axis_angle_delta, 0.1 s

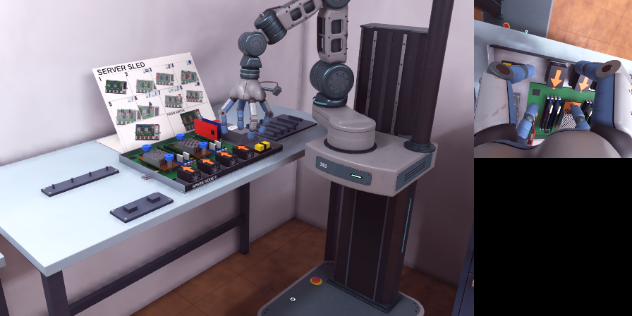R 236 -270 103, 13 2 -99, 85 -53 10, 99, tips 0 -53 157, 62 0 157, 0 65 157, -55 0 157. Base. Camera 1237 655 584, -66 -64 -39, -69 72 0

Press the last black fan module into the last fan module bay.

position: -0.9 -0.1 5.9; rotation: -0.18 0.98 0.00 2.5; gripper: 9.0; thumb: 0.0 0.0 0.0; index: -0.8 0.0 0.0; middle: 0.0 -1.1 0.0; ring: 0.2 0.0 0.0
base: 0.0 0.0 0.0
